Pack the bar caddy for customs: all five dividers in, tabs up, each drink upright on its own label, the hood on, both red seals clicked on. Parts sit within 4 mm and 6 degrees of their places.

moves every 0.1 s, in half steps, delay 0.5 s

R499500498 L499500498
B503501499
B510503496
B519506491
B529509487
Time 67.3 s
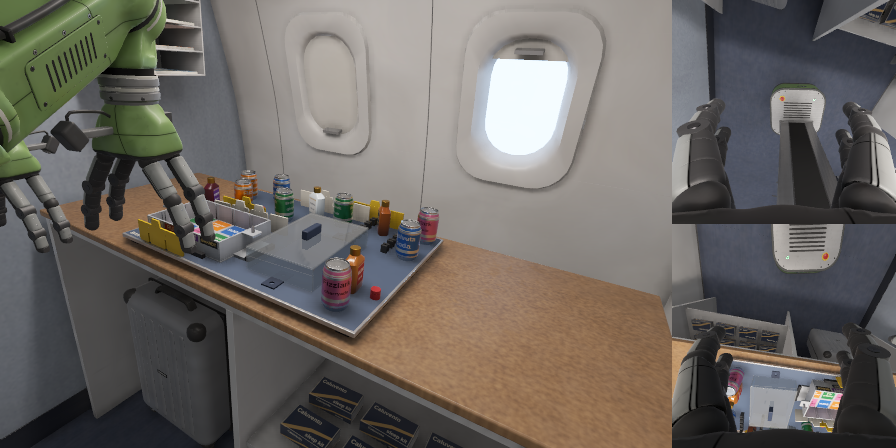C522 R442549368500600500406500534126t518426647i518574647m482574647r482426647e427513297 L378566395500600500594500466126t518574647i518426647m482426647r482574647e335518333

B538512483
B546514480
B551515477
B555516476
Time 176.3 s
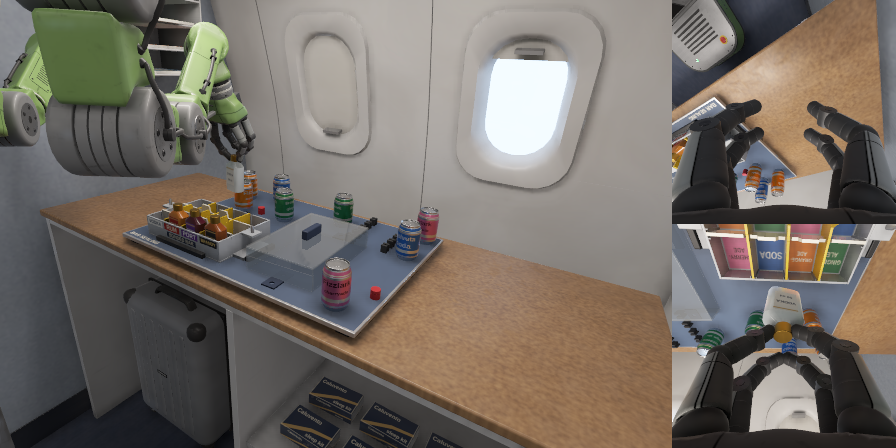C522 R439554496516594531412499547015t518484646i518515646m482504646r482494645e436527408 L342565508516598508455500589051t518533647i518467647m482468647r482533647e351530433

R421502462498492501500
R443510473498492501500
R463520481
R481522490500498500500
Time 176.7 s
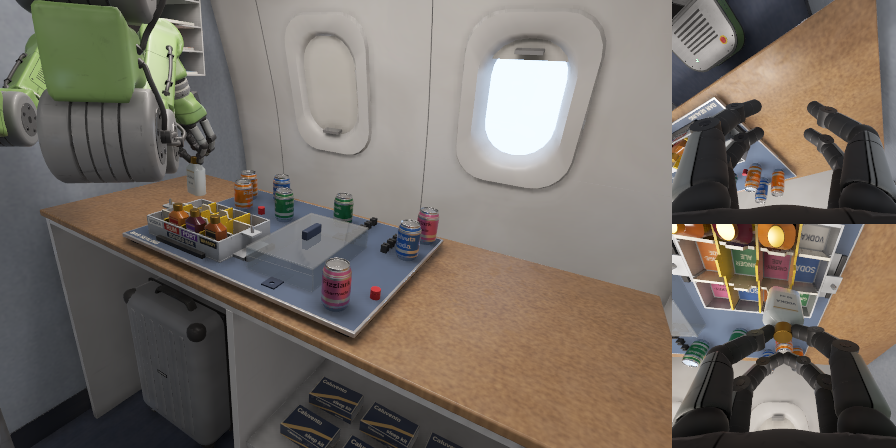C522 R417554486513594532408500539015t518484646i518515646m482504646r482494645e428530401 L342565508516598508455500589051t518533647i518467647m482468647r482533647e351530433

R493516495t500516493i500479491
R500510497
hold
hold
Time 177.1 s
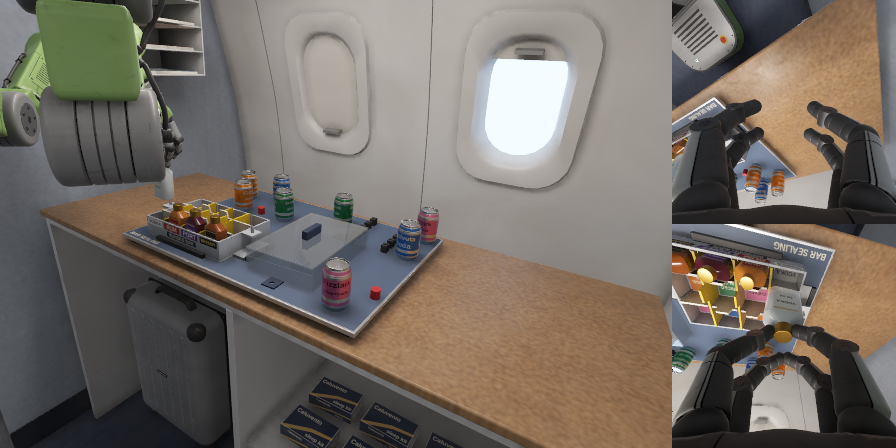C522 R402556480511594532406500534015t518484646i518515646m482504646r482494645e423531397 L342565508516598508455500589051t518533647i518467647m482468647r482533647e351530433

hold
hold
R500500497502498499500
R499502496502498496500
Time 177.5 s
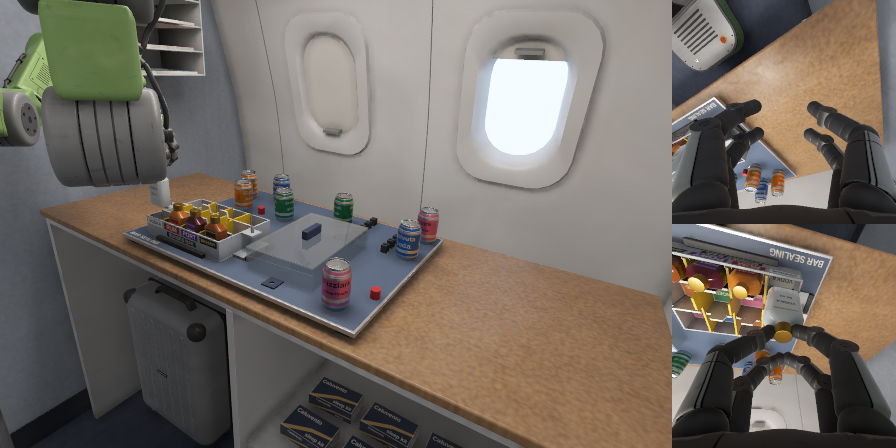C522 R400559479511594532406500533015t518484646i518515646m482504646r482494645e423533395 L342565508516598508455500589051t518533647i518467647m482468647r482533647e351530433

R500508494
R502516496
R500524497
R500530497
R500536497
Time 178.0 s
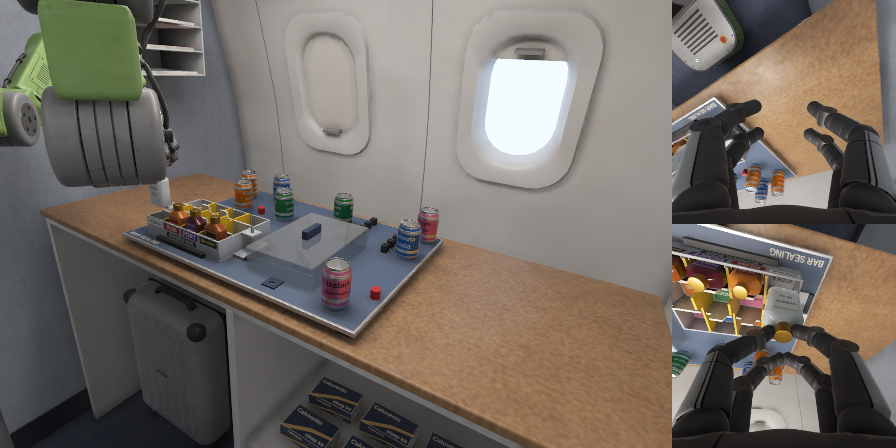C522 R400559479511594533406500533015t518484646i518515646m482504646r482494645e423533395 L342565508516598508455500589051t518533647i518467647m482468647r482533647e351530433

R500540497
R500540497
R500538497
R502534496
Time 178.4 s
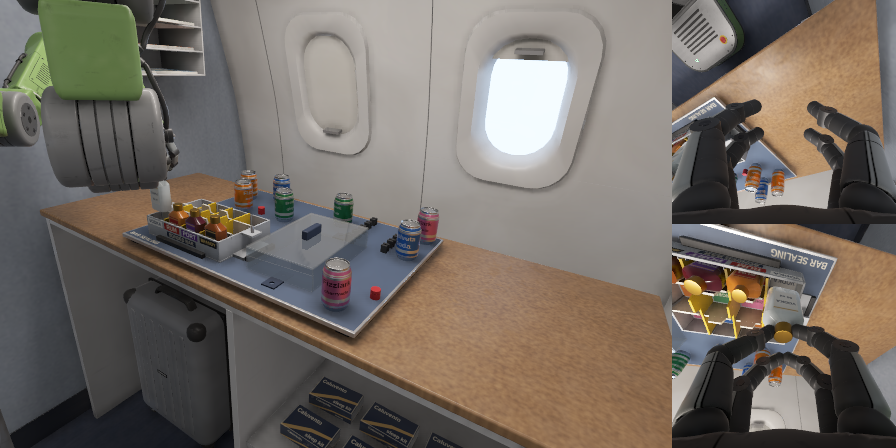C522 R400563479513594533405501533015t518484646i518515646m482504646r482494645e423535394 L342565508516598508455500589051t518533647i518467647m482468647r482533647e351530433

R502526496
R500514497
R500506497
hold
